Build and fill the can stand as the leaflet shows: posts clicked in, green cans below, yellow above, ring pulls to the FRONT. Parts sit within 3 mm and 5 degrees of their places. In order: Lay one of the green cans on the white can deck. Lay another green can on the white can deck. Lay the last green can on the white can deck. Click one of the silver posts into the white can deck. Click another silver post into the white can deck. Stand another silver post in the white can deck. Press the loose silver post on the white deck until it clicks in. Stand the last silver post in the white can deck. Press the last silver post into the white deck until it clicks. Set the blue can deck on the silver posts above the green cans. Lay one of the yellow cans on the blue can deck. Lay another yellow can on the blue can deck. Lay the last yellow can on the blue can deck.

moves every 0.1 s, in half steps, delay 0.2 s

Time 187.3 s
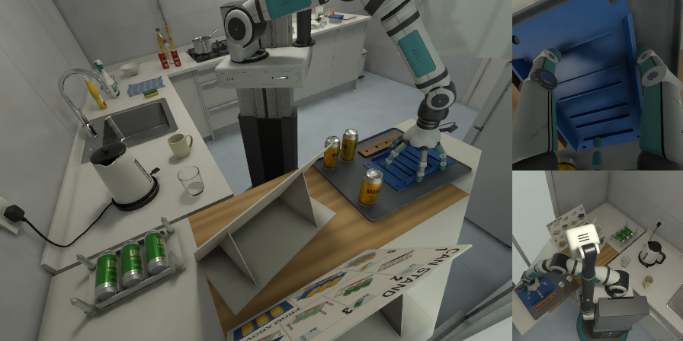C542 R622648410500600501426500433158t500411646i588471645m554574645r447573646l413472646e560511442

Rt500502500m501502499r502497500l499500500
Rt500503500
Rt500501500i497501501m498498501r502497501l504501501
Rt500505502i490504504m494492504r506492503l511503504
Rt500506503i488504505m493490505r507490504l512504505
hold
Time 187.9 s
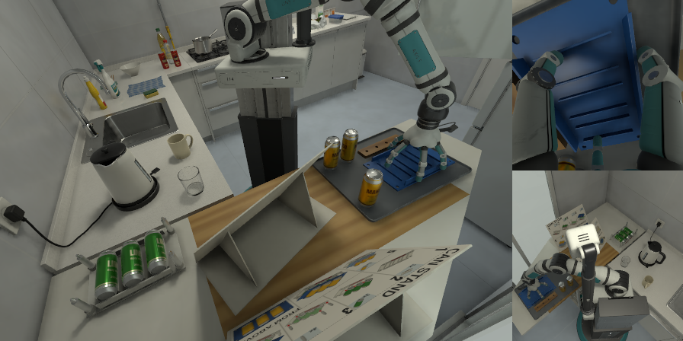C542 R622648410500600501426501433157t500413647i587472645m554574646r452566648l414472646e560511442

hold
Rr502498500
hold
hold
R497482502
